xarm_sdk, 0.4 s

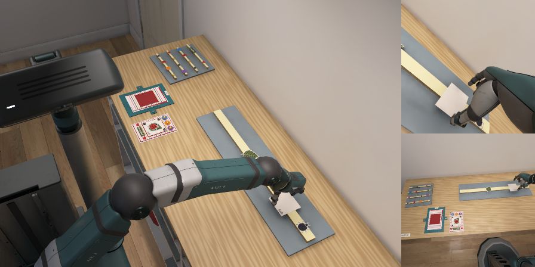R 67 708 65, 0 1 -100, 3 100 1, 56, tips 15 -2 124, 16 95 125, 6 43 74. Base. Camera 549 166 1063, -61 31 -73, 44 90 0
arm.set_servo_cartesian([66.7, 708.2, 64.8, 179.3, 0.2, 178.5])
arm.set_gripper_position(495)
arm.move_thumb(15.1, -1.6, 124.1)
arm.move_index(15.7, 95.0, 125.3)
arm.move_middle(6.1, 43.4, 73.9)
base.move(0.0, 0.0, 0.0)

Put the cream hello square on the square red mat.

arm.set_servo_cartesian([61.2, 708.4, 30.5, 178.6, 0.2, 178.5])
arm.set_gripper_position(496)
arm.move_thumb(15.0, -1.7, 124.1)
arm.move_index(15.6, 95.0, 125.3)
arm.move_middle(6.2, 43.5, 74.0)
